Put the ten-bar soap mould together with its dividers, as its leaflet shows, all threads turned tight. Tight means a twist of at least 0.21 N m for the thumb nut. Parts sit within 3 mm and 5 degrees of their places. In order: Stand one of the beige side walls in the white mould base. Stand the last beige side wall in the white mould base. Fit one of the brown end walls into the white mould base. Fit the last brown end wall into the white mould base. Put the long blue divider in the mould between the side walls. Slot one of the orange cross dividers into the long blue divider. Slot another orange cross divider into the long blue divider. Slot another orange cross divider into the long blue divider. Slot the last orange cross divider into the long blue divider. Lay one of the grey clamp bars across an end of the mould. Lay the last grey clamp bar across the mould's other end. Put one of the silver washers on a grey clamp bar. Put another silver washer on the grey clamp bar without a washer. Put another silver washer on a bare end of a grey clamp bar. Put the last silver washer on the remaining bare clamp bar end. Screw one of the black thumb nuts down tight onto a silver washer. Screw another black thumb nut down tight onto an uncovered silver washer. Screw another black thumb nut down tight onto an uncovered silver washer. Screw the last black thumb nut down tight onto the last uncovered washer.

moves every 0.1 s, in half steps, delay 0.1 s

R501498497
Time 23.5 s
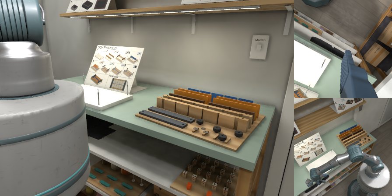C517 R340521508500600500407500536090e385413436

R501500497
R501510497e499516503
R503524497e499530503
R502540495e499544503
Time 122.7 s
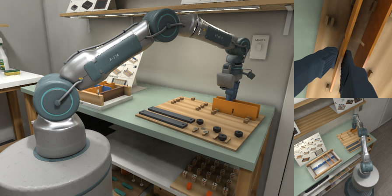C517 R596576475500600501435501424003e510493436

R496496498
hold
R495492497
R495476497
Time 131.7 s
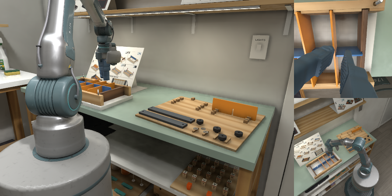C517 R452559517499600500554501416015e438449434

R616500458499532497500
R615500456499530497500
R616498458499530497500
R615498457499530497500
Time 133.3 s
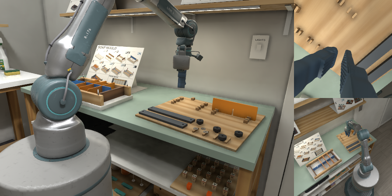C517 R544559484499600500472500404012e474458432

R615498459499530498500
R613500459499530498500
R611498459499532498500
R610500460499530498500
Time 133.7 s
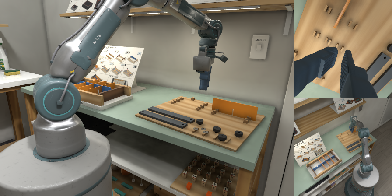C517 R570559475499600500449500414012e492470432

R598510464501526497500
R575520471500520497500
R541526484500512497500
R513526494
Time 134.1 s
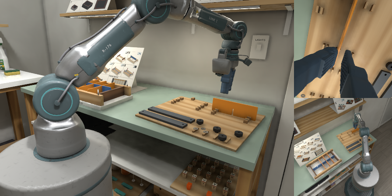C517 R589562468499600500435500424012e504481431

R499514498
hold
R497498500
hold
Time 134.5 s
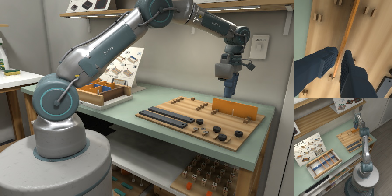C517 R590565468500600500435500424012e504482431

R497498500
hold
R496496498
R494496500
R494496500
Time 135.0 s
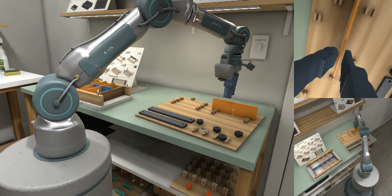C517 R590566468500600500435500424012e504482431

hold
hold
R496512498
R496528498
R497540500
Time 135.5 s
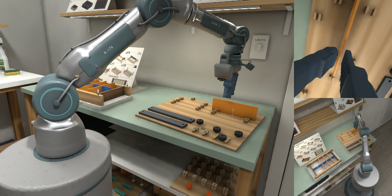C517 R589566468500600500435500424012e504481431

R499540498
R497532497
R497520497502500499488
R496508498
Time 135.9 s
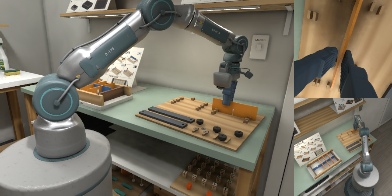C517 R590575468500600500435500424012e505483432

R497502500
hold
hold
hold
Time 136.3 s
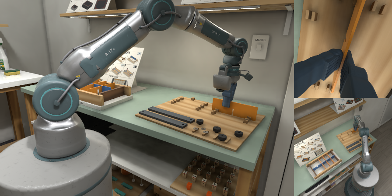C517 R590576468500600501435501424003e506484432

R496492498
R496470498
R492448499
R471440506500494500500
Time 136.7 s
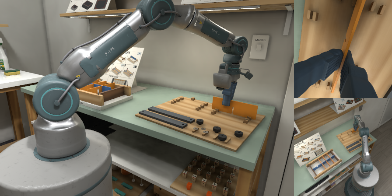C517 R589572468500600501435501424003e504482431

R443452520500488500500
R413464534497480500500
R393474539498474501500
R382478542500472500500
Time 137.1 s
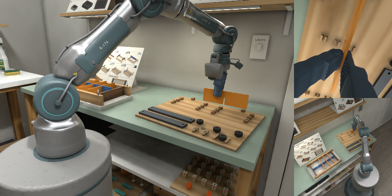C517 R577565473500600500443500418003e497474432

R382480542501472502500
R382478544501472502500
R383480544499472503500
R382478544501472502500
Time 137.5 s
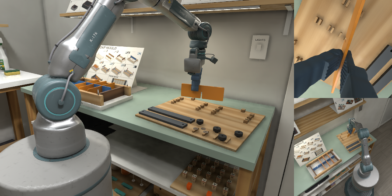C517 R550561483500600500463500407003e477461432

R382480544501472502500
R382480543501472502500
R381480543501472502500
R383478545500470502500
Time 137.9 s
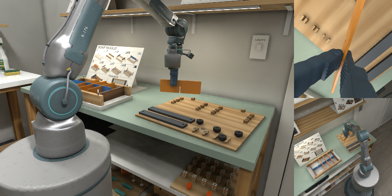C517 R526557492500600500482500402003e464454432

R382478544500470502500
R383480544500472502500
R381480543500472502500
R381480543500472502500
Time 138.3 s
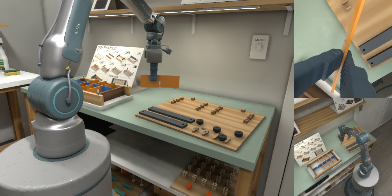C517 R506554500500600500500500400003e455451431

R383480546500472502500
R382484546502472502500
R382488546502472502500
R381492544502472502500
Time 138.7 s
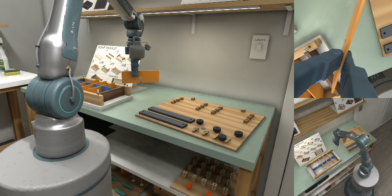C517 R479551510500600500522500403003e444449430

R381496545500472502500
R381496546500472500500
R382498545500470500500
R382498544501470503500
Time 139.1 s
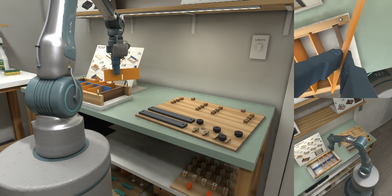C517 R455551519501600499542499409003e437449433

R383498546501472503500
R383498547501472503500
R382498547501472503500
R382498545501472503500
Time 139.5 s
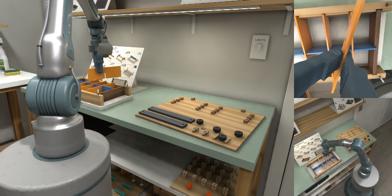C517 R431551528500600499559499419003e431451440

R383496546502472501500
R383496547502470501500
R385498545501472501500
R397508538501474501500
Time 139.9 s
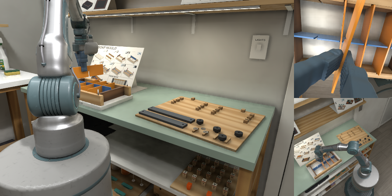C517 R407551537501600499574499433003e422456449

R416516530501480501500
R451524520501488502500
R483526508
R500516500
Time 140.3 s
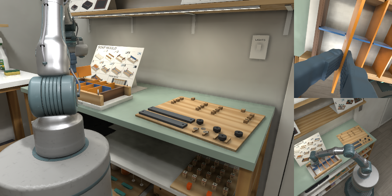C517 R395555542501600500580499441003e417460455

R503504498501500502500
hold
R502498499
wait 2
R503496498
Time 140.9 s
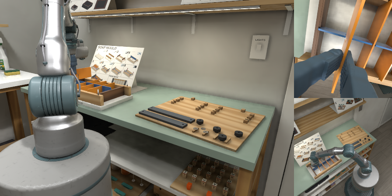C517 R396556542500600500580500441003e417460455

R505498496
hold
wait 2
R502498496500498500500
R502502496500496500500
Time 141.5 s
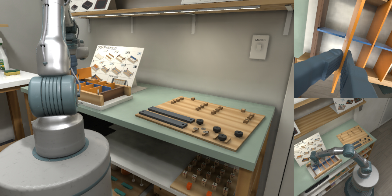C517 R396557542500600500580500441003e417460455

hold
hold
R502502496
R502508496
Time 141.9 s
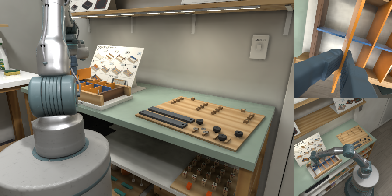C517 R396557542500600500581500442003e417460455

R500516497
R500520497
R500526497
R500532497500500500500
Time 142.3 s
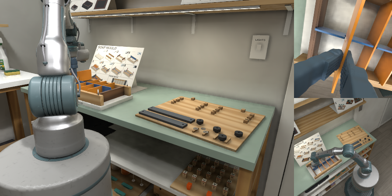C517 R396561542500600500581500442003e417461456

R500544497
R502550496
R502542496
R502524499
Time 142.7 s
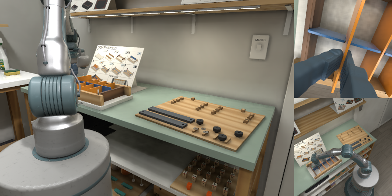C517 R396570541500600499581499442003e416463459

R500510497
hold
hold
R502500499500500500512
hold
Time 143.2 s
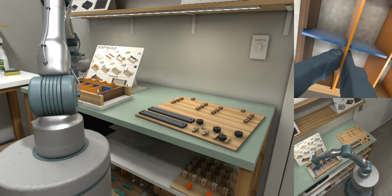C517 R396573542500600500581500442003e416464460

hold
hold
R502494496
R505482494
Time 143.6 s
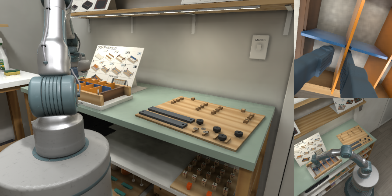C517 R396574542500600499581499442018e416464460

R509468491
R507450493
R507438493500502500500
R524440483500510500500
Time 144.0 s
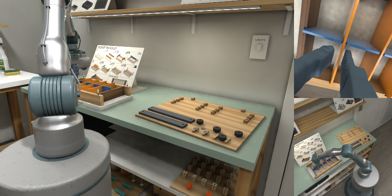C517 R397567541500600500581500442018e417461456

R548452468499518498504
R577470449499528498500
R596486437499536498504
R605496431499542499500
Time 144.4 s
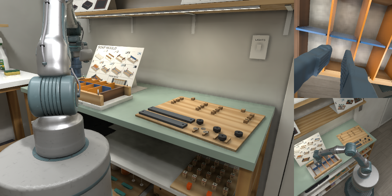C517 R406559535501600499574499433022e422456450

R606498430497542497500
R605498428497542497500
R605498430497540498504
R605498430497540498500
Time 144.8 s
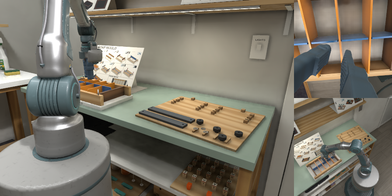C517 R430559520501600498548498412027e431450436

R605500430495542497503
R606498429496542498500
R607498432497542497500
R606498430497540497500
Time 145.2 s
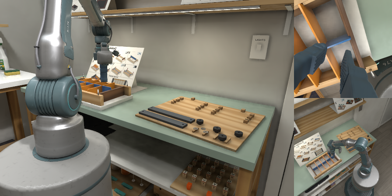C517 R451559506499600496521496402031e437447427

R605500431496540497504
R605500430496542498500
R604498431496542498500
R605498431496542498500
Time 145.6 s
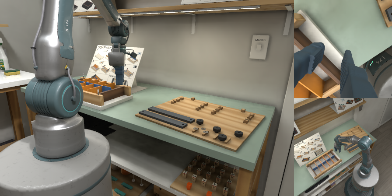C517 R473559492498600494492494401035e441446421

R604498431496540499505
R604500430496540499500
R604500432496540499500
R605500431496542499500
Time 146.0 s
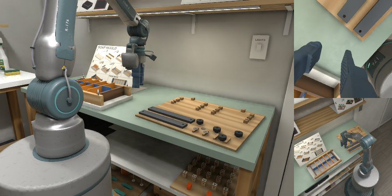C517 R494559479496600493464492407040e447446419

R604502433496542500504
R596520438496538497500
R582544446496532498500
R550570466497520500500
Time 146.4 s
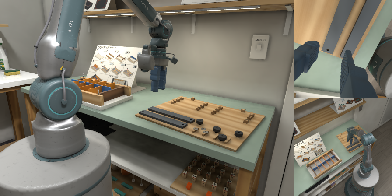C517 R514562466493600493440490421044e457449420

R521582485499508498500
R503570497
R497544500
R497518500
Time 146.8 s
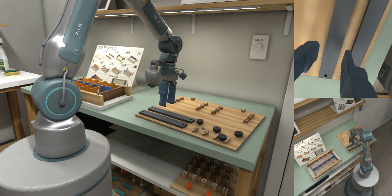C517 R519576463492599493435489425044e464452424

hold
hold
R499498498
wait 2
R497498500
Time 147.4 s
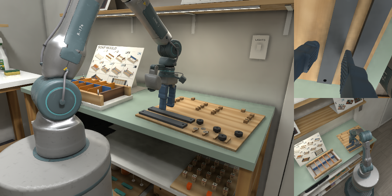C517 R519578463493599493435490425044e465452425

R494498500
hold
hold
hold
R497514500
